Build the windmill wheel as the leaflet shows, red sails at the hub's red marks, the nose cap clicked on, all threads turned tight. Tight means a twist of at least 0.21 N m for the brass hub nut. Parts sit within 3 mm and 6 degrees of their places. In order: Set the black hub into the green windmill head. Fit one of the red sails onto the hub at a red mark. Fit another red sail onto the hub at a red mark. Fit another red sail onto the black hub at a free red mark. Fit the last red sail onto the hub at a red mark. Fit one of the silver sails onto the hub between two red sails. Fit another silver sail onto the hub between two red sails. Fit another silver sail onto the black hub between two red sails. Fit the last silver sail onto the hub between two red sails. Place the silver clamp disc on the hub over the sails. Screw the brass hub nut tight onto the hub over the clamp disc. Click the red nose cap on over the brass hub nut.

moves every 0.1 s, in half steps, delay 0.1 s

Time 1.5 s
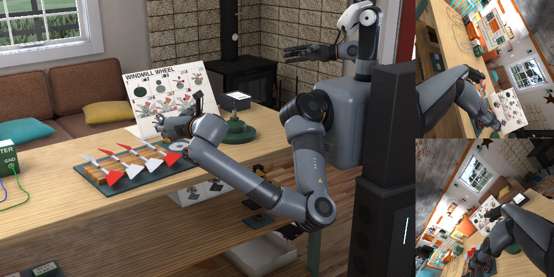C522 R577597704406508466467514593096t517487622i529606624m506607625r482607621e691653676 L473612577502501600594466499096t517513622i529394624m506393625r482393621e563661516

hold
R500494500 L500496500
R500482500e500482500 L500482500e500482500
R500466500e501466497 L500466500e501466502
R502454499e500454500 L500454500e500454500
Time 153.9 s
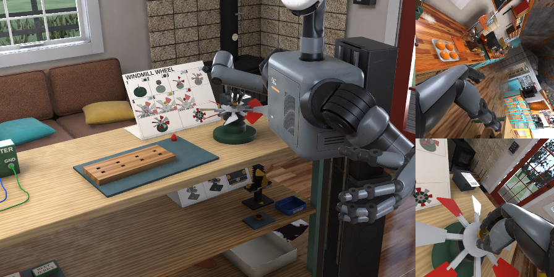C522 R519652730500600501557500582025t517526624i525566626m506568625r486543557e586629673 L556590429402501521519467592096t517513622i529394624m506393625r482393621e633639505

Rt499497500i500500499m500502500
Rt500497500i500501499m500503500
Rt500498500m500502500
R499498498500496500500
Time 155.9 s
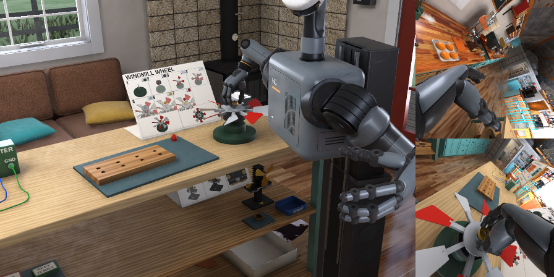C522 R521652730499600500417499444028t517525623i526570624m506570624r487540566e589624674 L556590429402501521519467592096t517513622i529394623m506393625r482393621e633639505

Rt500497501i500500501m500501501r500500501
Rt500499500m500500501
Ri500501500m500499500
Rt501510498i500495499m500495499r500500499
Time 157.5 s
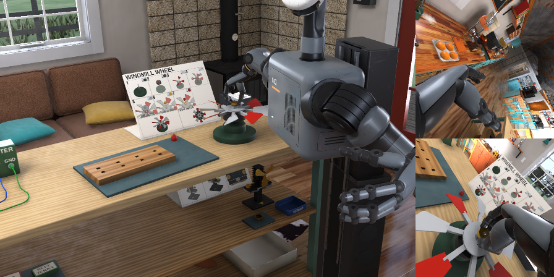C522 R520653729500600499413500550022t516529623i525568624m506567624r487541558e597634657 L556590428402501521519466592096t517513622i529394624m506393625r482393621e633639505

R498502501500604500500t503519494r500501499e467544482
R498502501500604500500t503518494
R498502501500606500500m500492497r500501500
R499502503499604498500i499490498
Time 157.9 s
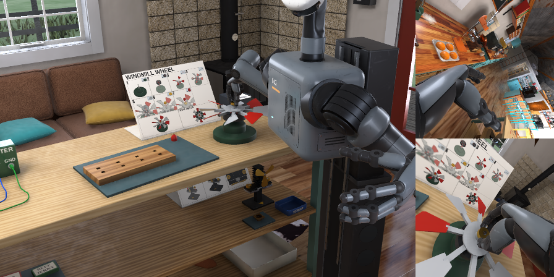C522 R520653729499600499474500597022t517529623i525568624m506567624r486542556e591643653 L556590428402501521519466592096t517513622i529394624m506393625r482393621e633639505

R499500503499578498500
R499500503501546497500
R501500502501528497500
R501500502499522498500
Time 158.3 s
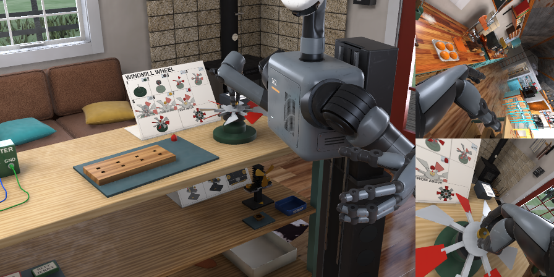C522 R520653729499600500524500597023t516528623i525568625m506566624r486543556e579648657 L556590429402501521519466592096t517513622i529394624m506393625r482393621e633639505

R501502502497522499500
R501500502499522498500
R501500502499522498500t503518495i499491498m500493498
R500498504500522500500e505480525
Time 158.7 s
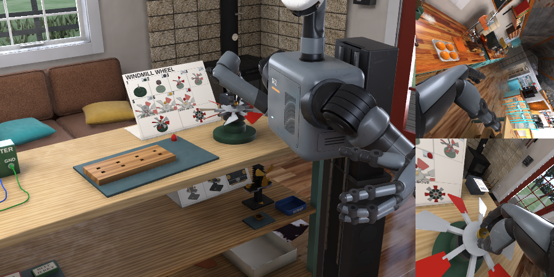C522 R520652729500600500540500592023t517528623i525568625m506566624r486543556e574649659 L556590429402501521519466592096t517513622i529394623m506393625r482393621e633639505

R497498504501522502500t503516496i499492498m500494499e568414565
R500502500497516499500t502508498i500497499m500497499e577402565
R503502498t501500500i500501500m500500499
Rt500499500i500501500m500501500
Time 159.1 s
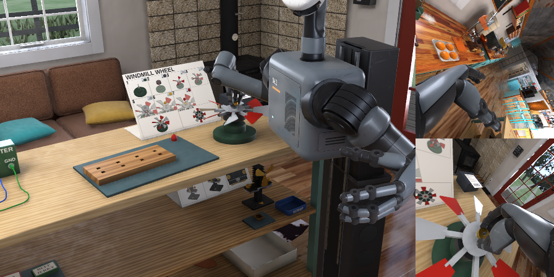C522 R520652729499600500552500586024t517527623i525568625m506566624r486543556e583636668 L556590429402501521519466592096t517513622i529394624m506393625r482393621e633639505

Ri500502500m500502500
R499502498500500500500
R500502500500498500500
R500502500500468500500t500495500i500504500m500505500r500499502e536482491
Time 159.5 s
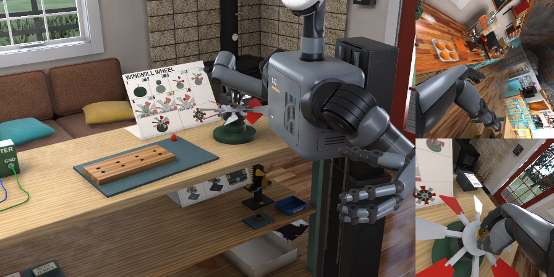C522 R520652729499600500552500585027t517526623i526570625m506568624r486543556e584635669 L556590429402501521519466592096t517513622i529394624m506393625r482393621e633639505

R500502500500426500500t500493500r500499505
R502498499498402501500t500494500m500505500r500499505e577480450
R503496498499396503500t500498500m500502500r500499505e544522432
R502498499501394502500r500499505e520538434
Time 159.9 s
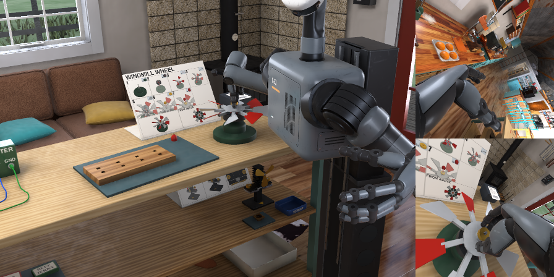C522 R520653729500600498499502600037t517520623i526574625m506573624r487542561e595631663 L556590429402501521519466592096t517513622i529394624m506393625r482393621e633639505

R500500500503394501500r500499504e510528453
R501500502501394502500r500499503e509506479
R504500503501394502500e500496504
R504498503501394502500e497482527
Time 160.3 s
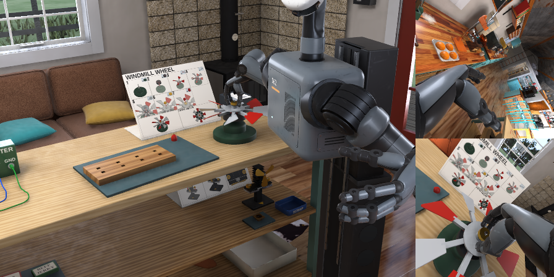C522 R520653729501600499436501577037t517520623i526574625m506574624r487541566e598636654 L556590429402501521519466592096t517513622i529394624m506393625r482393621e633639505

R501498502499394503500
R499496503499394503500
R499498503499394503500i500499500
R501498502500394500500t500501500
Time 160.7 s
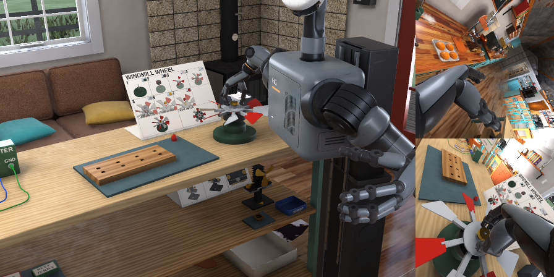C522 R521653729500600500400500498037t517520623i526574625m506574624r487540566e597630663 L556590429402501521519466592096t517513622i529394624m506393625r482393621e633639505

R501498502500396500500t501509499i500495499m500496499r500500499
R498496501498426501500t500503500i500497500m500497500r500500501
R497496499498468501500t500506499i500496499r500500499
Rt501513497i499492499m500494499r500500498
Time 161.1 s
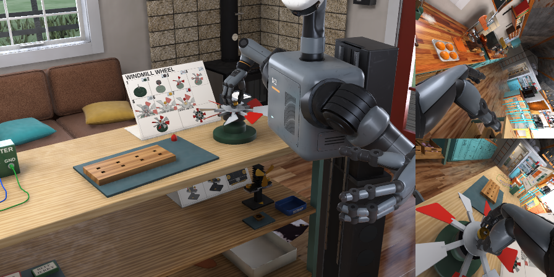C522 R521653730499600500418499442029t517525623i526570624m506571624r487540566e588622676 L556590429402501521519467592096t517513622i529394624m506393625r482393621e633639505

Rt500498501i500500501m500500501r500500501
R500500500500500500500i500503501m500496501
Rt501505499i500498499m500497499r500500501
Rt502519494i499490497m500491496r500500497
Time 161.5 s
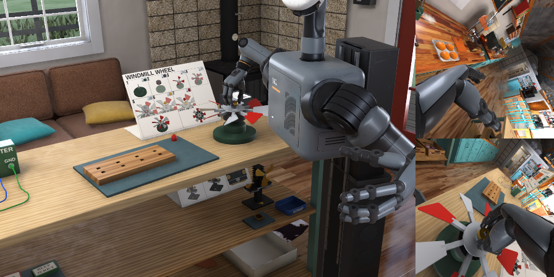C522 R521652729499600499420499440028t517525624i526570625m506569625r487540567e587622677 L556590429402501521519466592096t517513622i529394624m506393625r482393621e633639505

Rt503529490i499486496m500488495
Rt501519494i499492498m500492497r500500497
R500498500t501519495i499490498m500490497r500500497
R500498500500532500500r500500497
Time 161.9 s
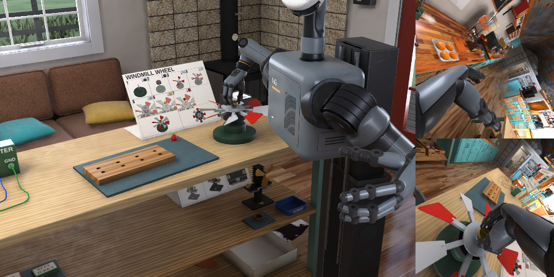C522 R521653730499600499420499440022t517529623i525567624m506568624r487540563e587622677 L556590429402501521519466592096t517513622i529394623m506393625r482393621e633639505

R500500500500574500500t502518495i499491498r500500497
R500500500500598500500t502519494r500500497e545542433
R500500500500604500500e524564427
R498502501500606500500r500501498e510566428
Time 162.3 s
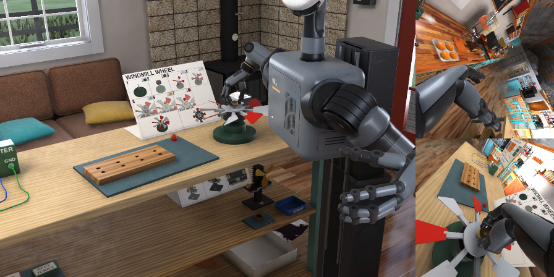C522 R521652729499600499400499491022t517529623i525567624m506568624r487540559e594627668 L556590428402501521519466592096t517513622i529394624m506393625r482393621e633639505

R498502501500606500500t501517495r500501498
R498502501500604500500t501516495i499492498m500491497e496542447
R499502503500604500500t501515495m500492497r500501499
R499502503500604500500
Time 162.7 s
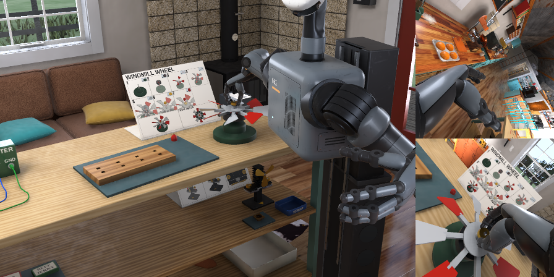C522 R520653729499600499423500564022t517529623i525567624m506568624r487541557e595639654 L556590428402501521519466592096t517513622i529394624m506393625r482393621e633639505

R499502503499606498500t501515496r500502499
R499502503499606498500t501516495
R501502502501604497500t501517495i499492498m500491497
R501500502501580497500t501518495
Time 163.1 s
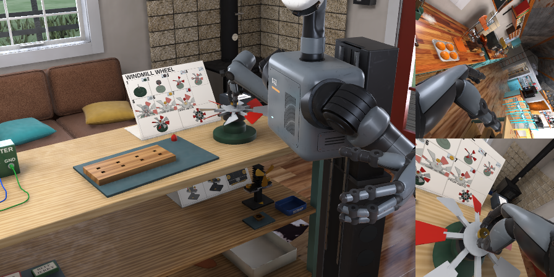C522 R520653729499600499491501600022t517528623i525567624m506568624r486543556e585647652 L556590428402501521519466592096t517513622i529394624m506393625r482393621e633639505

R501500502499544498500
R503500501500522500500
R503500501500518500500
R503500501499518498500
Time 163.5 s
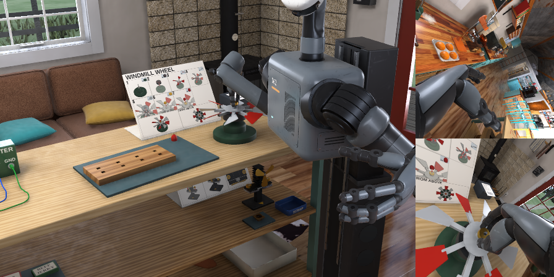C522 R519653729499600500524500597022t517528623i525566624m506568624r486543556e576650656 L556590429402501521519466592096t517513622i529394624m506393625r482393621e633639505

R503500501499518498500t502516495m500492497
R503500501500516500500
R503500501500516500500
R503500501499518498500
